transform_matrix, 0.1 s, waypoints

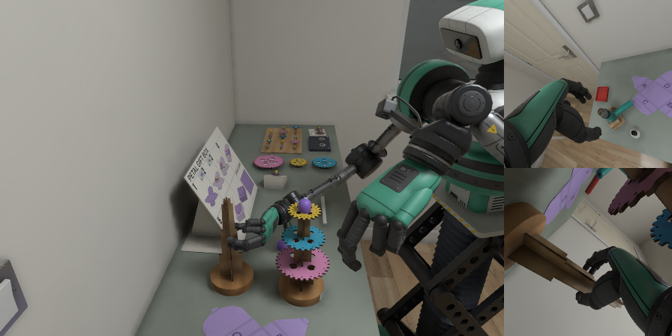R 635 -29 155, 100 -2 1, 2 100 0, 43, tips 15 16 125, 24 74 125, 6 74 126, -10 43 56, -22 42 51. L 459 379 407, 0 -2 -100, -93 -36 0, 59, tips 15 -10 124, 24 -84 126, 6 -84 126, -10 -40 66, -21 -39 60. Base. Camera 676 780 751, -11 -89 -44, -99 14 -3
right matrix: 0.007 0.016 1.000 0.635 -0.003 1.000 -0.016 -0.029 -1.000 -0.003 0.008 0.155; gripper: 0.043; thumb: 0.015 0.016 0.125; index: 0.024 0.074 0.125; middle: 0.006 0.074 0.126; ring: -0.010 0.043 0.056; little: -0.022 0.042 0.051
left matrix: 0.359 -0.934 0.004 0.459 -0.933 -0.359 -0.016 0.379 0.016 0.002 -1.000 0.407; gripper: 0.059; thumb: 0.015 -0.010 0.124; index: 0.024 -0.084 0.126; middle: 0.006 -0.084 0.126; ring: -0.010 -0.040 0.066; little: -0.021 -0.039 0.060
base: 0.000 0.000 0.000

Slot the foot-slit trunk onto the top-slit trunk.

right matrix: 0.004 0.024 1.000 0.635 -0.003 1.000 -0.024 -0.029 -1.000 -0.003 0.004 0.156; gripper: 0.048; thumb: 0.015 0.013 0.125; index: 0.024 0.076 0.125; middle: 0.006 0.076 0.126; little: -0.021 0.041 0.052
left matrix: 0.360 -0.933 -0.005 0.458 -0.933 -0.360 -0.004 0.379 0.002 0.007 -1.000 0.407; thumb: 0.015 -0.009 0.124; little: -0.021 -0.039 0.058
base: 0.000 0.000 0.001
